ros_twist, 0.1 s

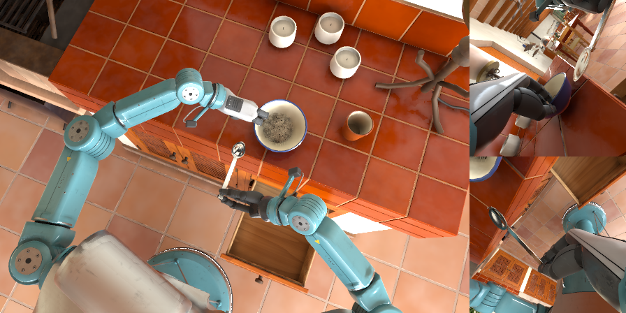R 420 -76 988, -5 100 -1, -15 -2 -99, 0, tips 16 37 124, 20 51 126, 5 49 125. L 650 -73 944, 24 -35 -91, 0 93 -36, 0, tips 16 -43 123, 21 -57 125, 3 -56 125. Camera 305 -156 1857, 24 10 -97, 37 -93 -1

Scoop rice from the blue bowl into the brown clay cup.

right_twist: {linear: {x: 0.022, y: -0.193, z: 0.126}, angular: {x: -0.07, y: 0.55, z: 0.19}}
right_gripper: {position: 0.000}
right_thumb: {thumb_x: 0.000, thumb_y: 0.000, thumb_z: 0.000}
right_index: {index_x: 0.000, index_y: 0.000, index_z: 0.000}
right_middle: {middle_x: 0.000, middle_y: 0.000, middle_z: 0.000}
left_twist: {linear: {x: -0.038, y: -0.006, z: 0.014}, angular: {x: 0.09, y: -0.74, z: 0.06}}
left_gripper: {position: 0.000}
left_thumb: {thumb_x: 0.000, thumb_y: 0.000, thumb_z: 0.000}
left_index: {index_x: 0.000, index_y: 0.000, index_z: 0.000}
left_middle: {middle_x: 0.000, middle_y: 0.000, middle_z: 0.000}
